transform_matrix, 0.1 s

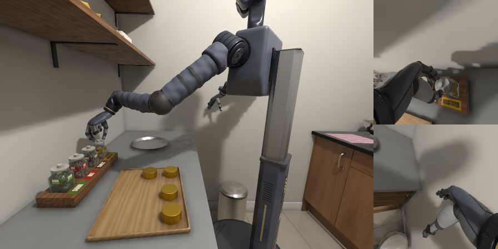R 442 -360 221, 0 0 -100, 100 0 0, 96, tips 15 -12 123, 21 106 124, 4 106 125, -13 107 122, -28 104 102. L 581 523 140, 0 0 -100, -28 -96 0, 27, tips 16 -25 125, 24 -68 125, 7 -68 126, -10 -42 57, -22 -41 52. Base. Camera -249 866 395, 61 -76 -22, -78 -63 2
right matrix: -0.002 1.000 -0.001 0.442 1.000 0.002 0.004 -0.360 0.004 -0.001 -1.000 0.221; gripper: 0.096; thumb: 0.015 -0.012 0.123; index: 0.021 0.106 0.124; middle: 0.004 0.106 0.125; ring: -0.013 0.107 0.122; little: -0.028 0.104 0.102
left matrix: 0.960 -0.281 0.000 0.581 -0.281 -0.960 0.002 0.523 0.000 -0.002 -1.000 0.140; gripper: 0.027; thumb: 0.016 -0.025 0.125; index: 0.024 -0.068 0.125; middle: 0.007 -0.068 0.126; ring: -0.010 -0.042 0.057; little: -0.022 -0.041 0.052
base: 0.000 0.000 0.000

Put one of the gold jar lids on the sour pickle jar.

right matrix: -0.001 1.000 0.000 0.442 1.000 0.001 0.004 -0.360 0.004 0.000 -1.000 0.221
left matrix: 0.971 -0.239 0.000 0.548 -0.239 -0.971 0.002 0.526 0.000 -0.002 -1.000 0.158; gripper: 0.069; thumb: 0.016 -0.001 0.125; index: 0.024 -0.093 0.125; middle: 0.007 -0.091 0.126; ring: -0.010 -0.041 0.060; little: -0.021 -0.040 0.055
